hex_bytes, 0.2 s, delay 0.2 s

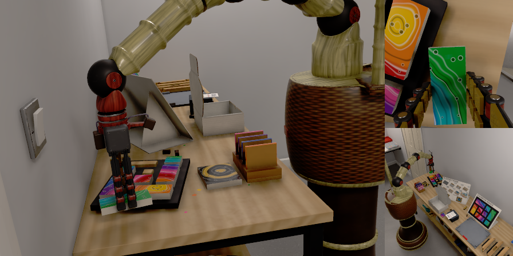R -195 397 799, 0 100 0, 32 0 -95, 49. Base. Camera 1307, -2 29 96, 100 8 0

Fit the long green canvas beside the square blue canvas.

8C66FE72B80680A4E8B1C800800800
